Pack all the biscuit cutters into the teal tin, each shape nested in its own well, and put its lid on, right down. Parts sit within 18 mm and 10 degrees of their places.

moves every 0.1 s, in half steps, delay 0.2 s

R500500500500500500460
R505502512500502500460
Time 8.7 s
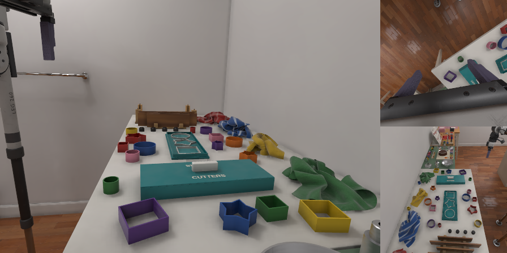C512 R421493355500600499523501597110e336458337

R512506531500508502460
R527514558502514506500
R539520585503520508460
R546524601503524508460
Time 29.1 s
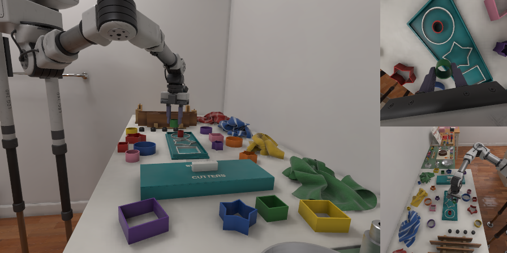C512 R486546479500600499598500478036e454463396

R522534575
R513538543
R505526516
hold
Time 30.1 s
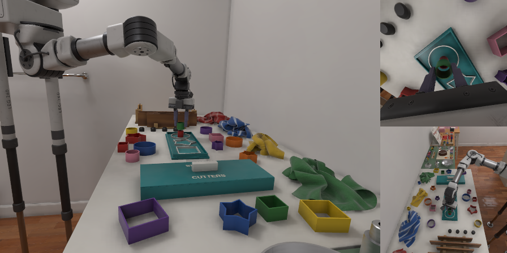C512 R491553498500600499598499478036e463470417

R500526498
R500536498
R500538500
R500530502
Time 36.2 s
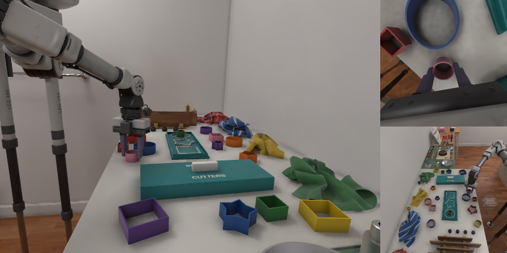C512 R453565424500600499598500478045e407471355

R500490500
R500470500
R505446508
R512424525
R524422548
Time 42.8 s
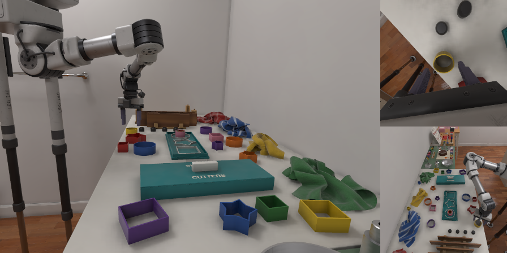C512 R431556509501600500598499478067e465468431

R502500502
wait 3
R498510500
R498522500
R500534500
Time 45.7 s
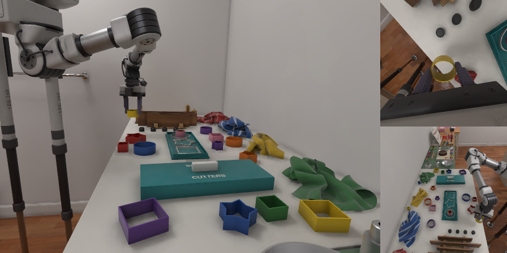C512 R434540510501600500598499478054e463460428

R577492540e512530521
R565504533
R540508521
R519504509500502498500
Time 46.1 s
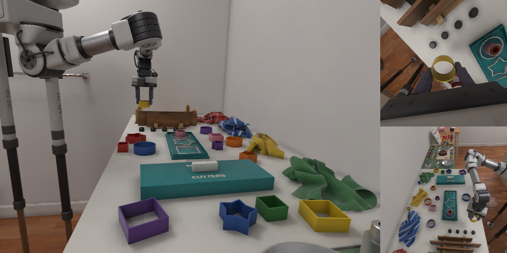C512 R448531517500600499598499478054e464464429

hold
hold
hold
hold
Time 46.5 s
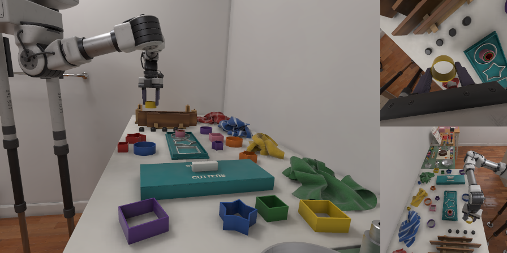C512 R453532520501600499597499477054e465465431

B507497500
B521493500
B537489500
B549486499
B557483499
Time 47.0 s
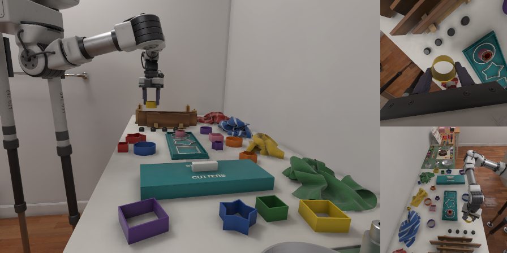C512 R455532518502600499597498477054e467465430

B560482499
B559483499
B552485499
B541488500
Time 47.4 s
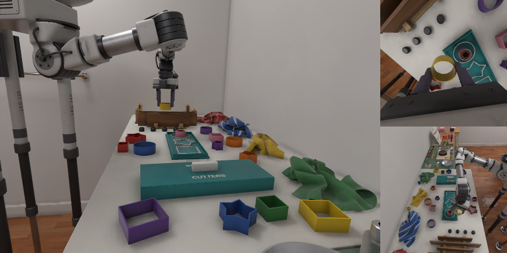C512 R475532507501600499597498477054e487465418

B527492500
B512496500
hold
hold
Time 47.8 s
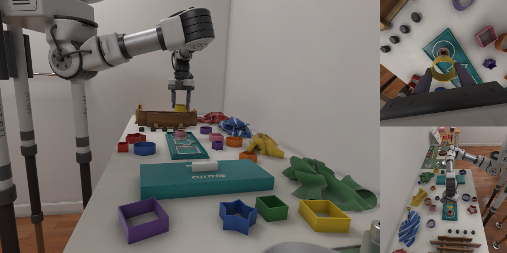C512 R491532498501600499597499477054e503465409

hold
hold
hold
hold
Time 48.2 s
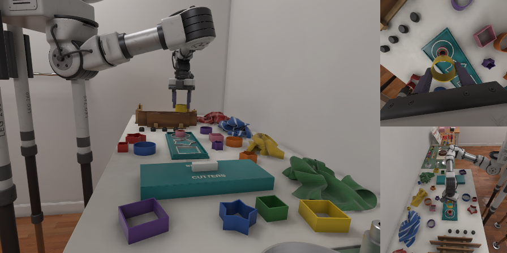C512 R492532497501600499597499477054e503465409

R498518502
R498542504
R496574506500498500500
R497590508
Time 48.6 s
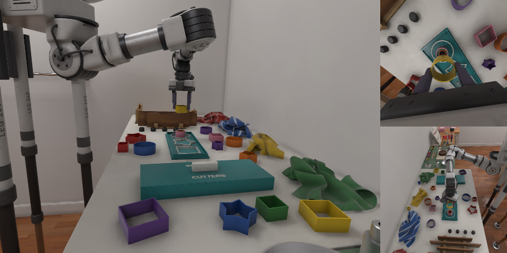C512 R492534497501600499597498477054e503465409

R496584506
R498562502
R498534500
hold
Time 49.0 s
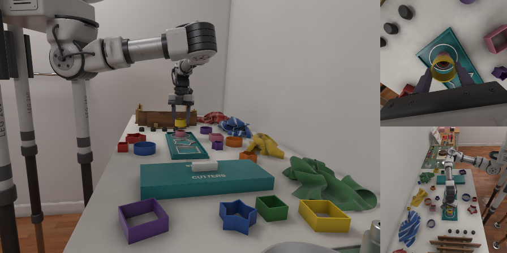C512 R491551498501600499597499478054e505473412

R500500500500498500500
hold
hold
hold
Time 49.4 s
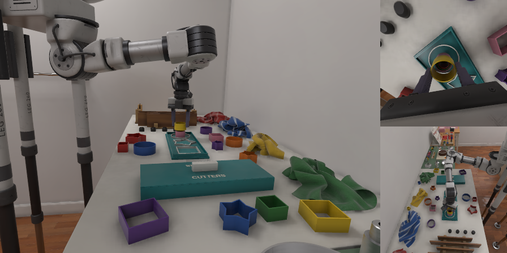C512 R491553498501600499598499478054e506475412

R502504500
R502508500
R500518500
R500526502
R500536502
R500538500
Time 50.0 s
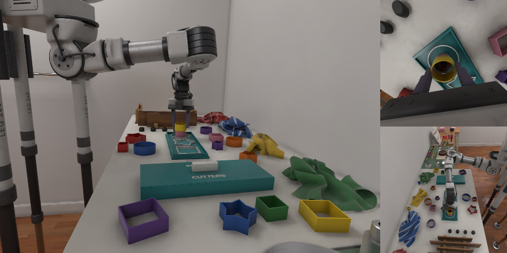C512 R491555498501600499598499478054e506476412

R500530500502500500500
R500518500
R500510498
hold
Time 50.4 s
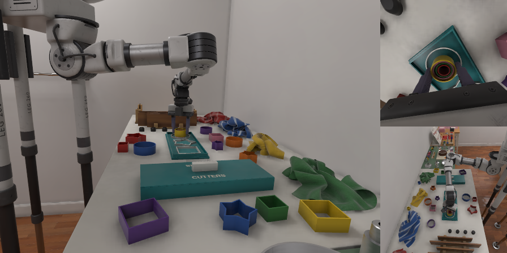C512 R491562499501600499598499478054e506480413

R500502500
hold
hold
R500500500
hold
hold
hold
R500500500500500500522
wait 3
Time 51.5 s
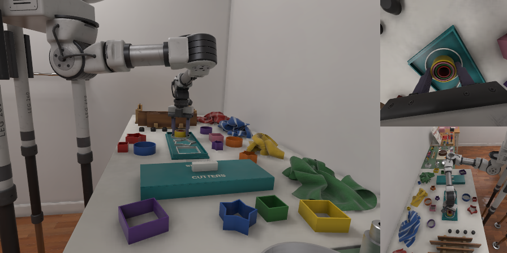C512 R491563499501600500598499478054e506480413

hold
hold
R500494500
R500476500
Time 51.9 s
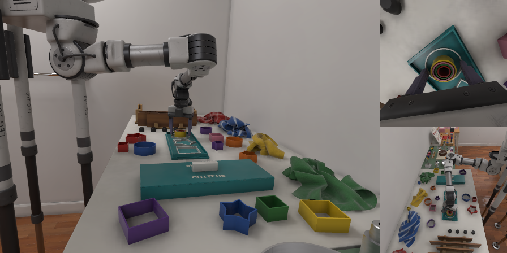C512 R491563499501600500598499478076e506480413

R509460509
R530452530
R554458554
R569474567
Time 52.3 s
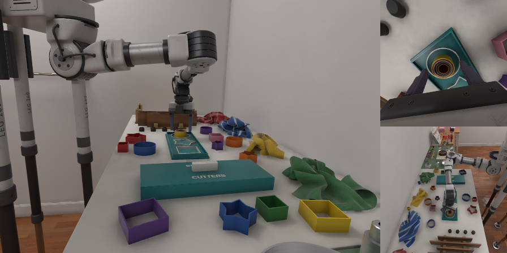C512 R492557500501600500598499478076e506478413

R576488574
R576498574
R578502574
R578506574
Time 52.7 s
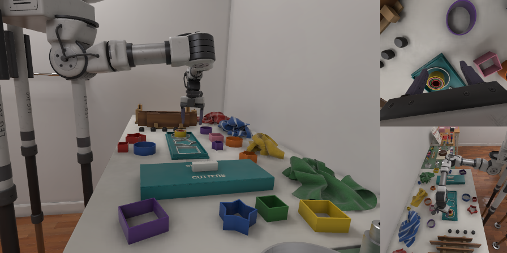C512 R507552513501600499598499478076e506478423

R570512569
R554520552
R535522533
R517514515
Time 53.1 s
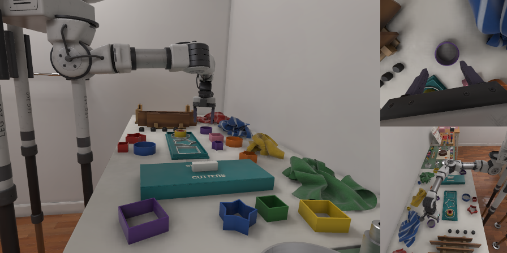C512 R521554527501600499598499478076e504482439

hold
hold
R500510500
R500522500500502500500
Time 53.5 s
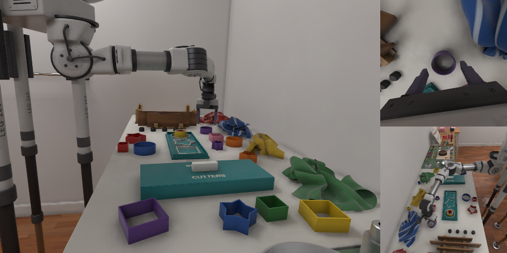C512 R524556530501600499598499478076e502484444

R500534500
R500536500
R500530500
R500522500
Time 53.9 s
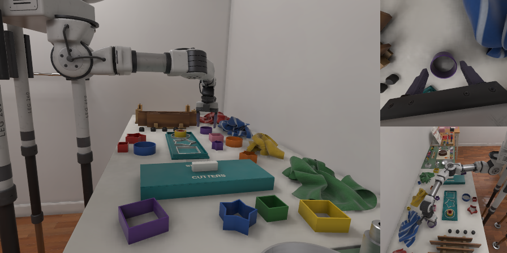C512 R524561530501600499597499478076e502486444

hold
R500504500
hold
hold
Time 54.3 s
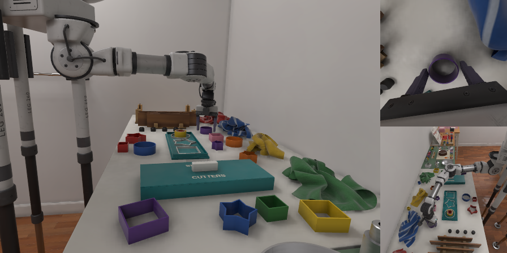C512 R524565530501600499597499478076e502489445

R500500500500500500484
hold
hold
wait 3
R500488500
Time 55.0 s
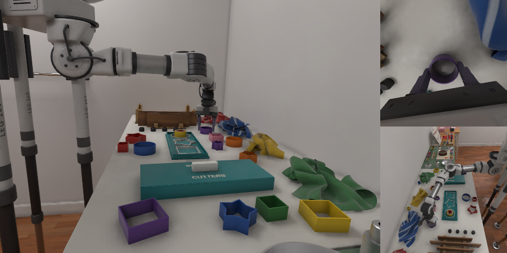C512 R524565530501600499597499478063e502489445

R500470500
R489446489
R470430472
R450432452
R433452435
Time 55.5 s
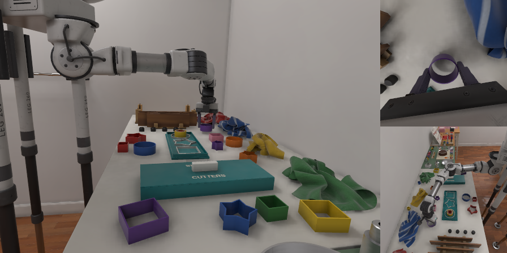C512 R524559530501600499597499478063e502486443

R424476424
R420492420
R418502420
R416508422
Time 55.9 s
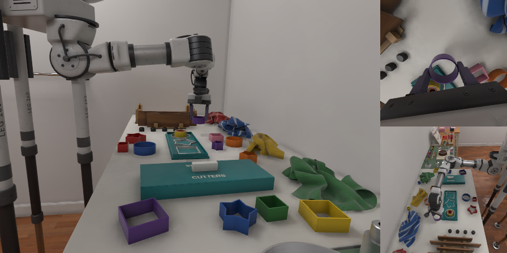C512 R511549518502600500597498478063e505477429

R426516432
R448524450
R470524470
R487514487
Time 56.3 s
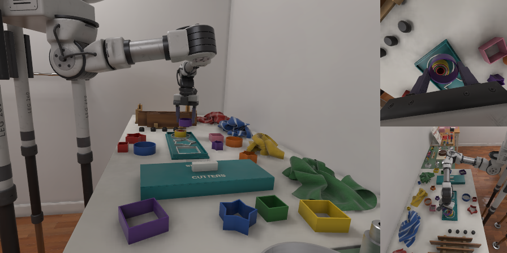C512 R495550503502600500597498478063e505474415

R496504496
hold
hold
R500504500
R500508500
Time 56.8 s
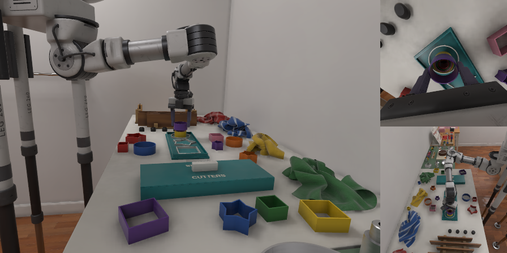C512 R491553499501600500597499478063e506475412

R500518500
R500528502
R500536502
R500538500
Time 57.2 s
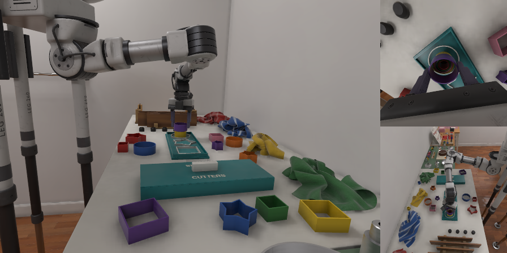C512 R491555499501600500597499478063e506475412

R500530500
R500520500
hold
R500502500
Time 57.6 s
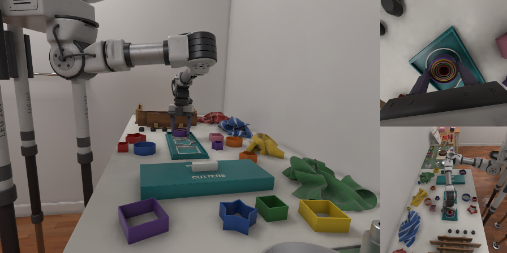C512 R491562499501600500597499478063e506479414

hold
hold
R500502500500500500522
hold
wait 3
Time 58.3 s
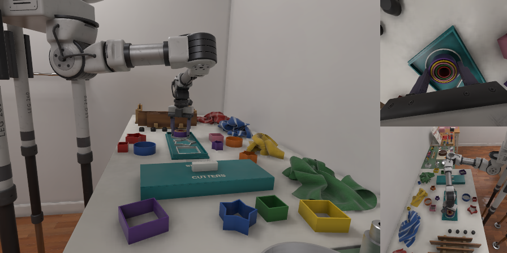C512 R491563499501600500597499478063e506480414

hold
R500490500
R500472500
R514452495
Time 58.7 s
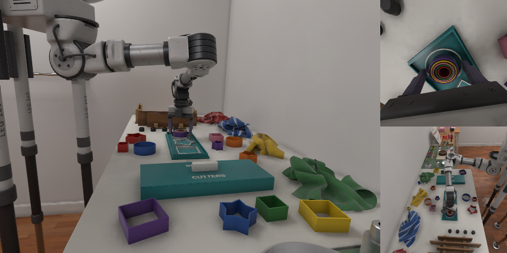C512 R491563499501600500597499478085e506480414

R537438487
R567444479
R584464471
R596484466
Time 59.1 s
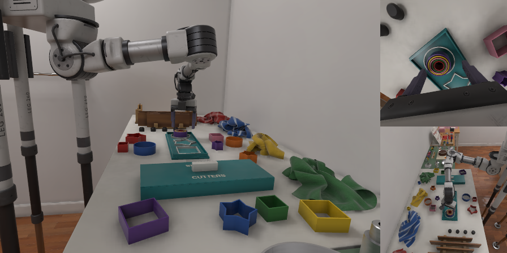C512 R496553497501600500597499478085e506475411

R600494466
R600498468
R602500468
R602500466
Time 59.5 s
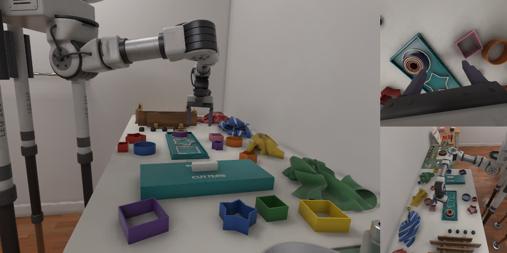C512 R515550491501600500597499478085e505474404

R602502466
R598506468
R598516468
R582526474
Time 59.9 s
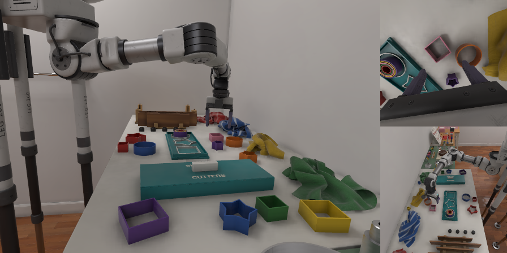C512 R536550484501600499597499478085e505476401

R557534482
R527530492
R512516497
R502504500
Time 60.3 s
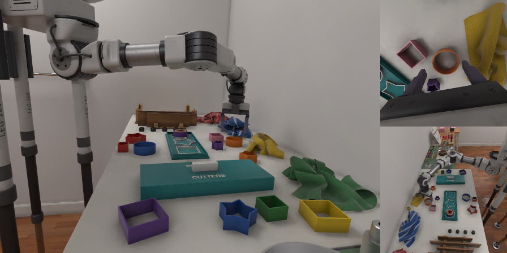C512 R550555479500600499597499478085e505481403

hold
hold
R500510500500498500500
R500520500
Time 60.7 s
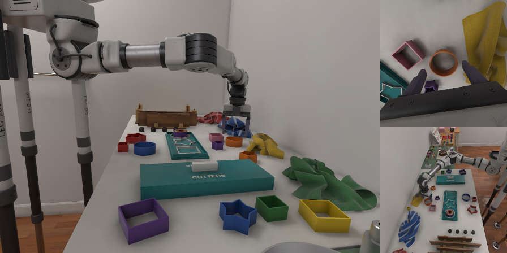C512 R551556479501600499597499478085e505482403

R500532500
R500536500
R500532500
R500522500
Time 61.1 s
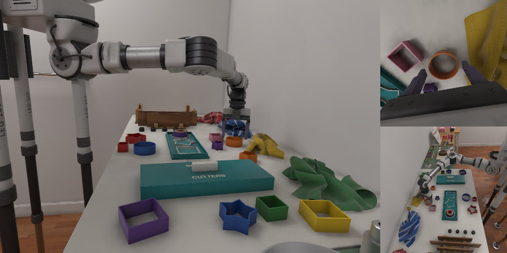C512 R551560479501600499598499479085e506484403

hold
hold
hold
R500500500500500500484
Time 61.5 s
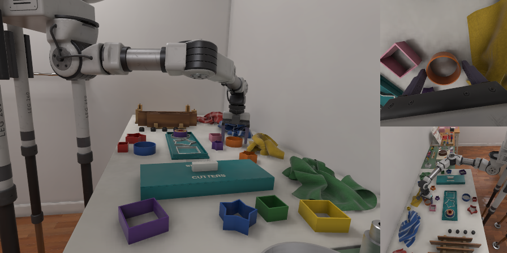C512 R551565479501600499598499479085e506486404

hold
hold
hold
hold
hold
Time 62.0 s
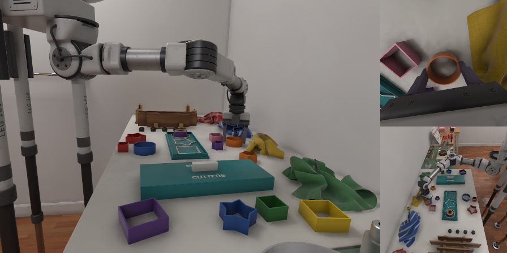C512 R551565479501600499598499479072e506486404

R500496500
R500480500
R496458502
R481432508
R461418513
R435428521
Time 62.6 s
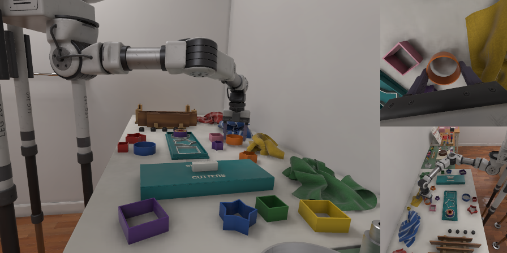C512 R551562479501600499598499479072e506484403

R416452527
R400476532
R396490534
R394498534
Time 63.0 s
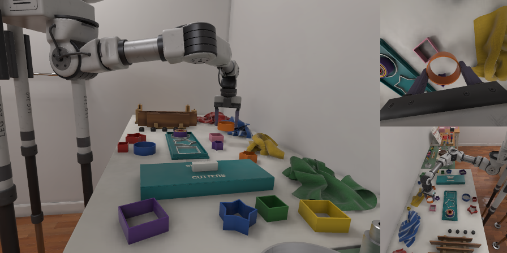C512 R541548482501600499598499479072e504475401

R395500536
R395502536
R396504534e504500526
R396512534
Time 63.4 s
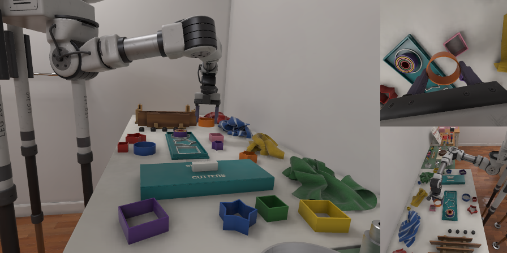C512 R520546489501600499598499478072e504472402

R402522532
R428532524
R457536513
R482526505
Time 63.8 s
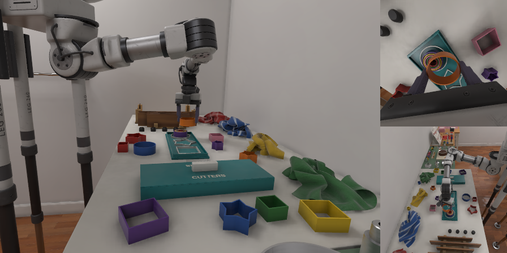C512 R497548497501600500598499479072e505472409

R494512502
hold
hold
hold
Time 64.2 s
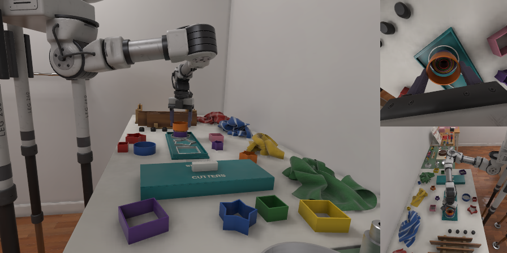C512 R491553499501600500598499479072e506474412

R502502500
R502508500
R500518498
R500526500
R500534500
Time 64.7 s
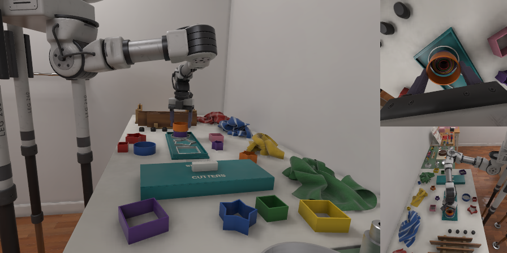C512 R492554499501600500598499479072e506475412

R500538500
R500530500
R500520500
hold
